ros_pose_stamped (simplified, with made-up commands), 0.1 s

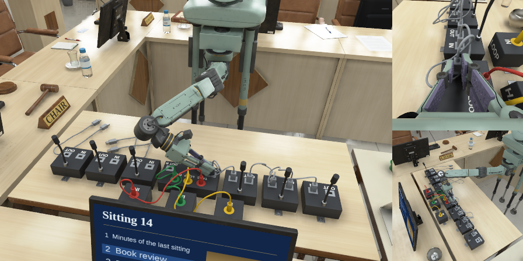R 901 57 77, 1 85 -53, 100 0 3, 14. Base. Camera 1696 160 827, -79 -14 -60, -19 98 1
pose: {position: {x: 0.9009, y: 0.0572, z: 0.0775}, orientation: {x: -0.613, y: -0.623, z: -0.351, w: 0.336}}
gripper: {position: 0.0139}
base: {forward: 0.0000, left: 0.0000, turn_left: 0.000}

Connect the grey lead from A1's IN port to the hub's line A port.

pose: {position: {x: 0.9017, y: 0.0585, z: 0.0735}, orientation: {x: -0.614, y: -0.623, z: -0.352, w: 0.334}}
gripper: {position: 0.0001}
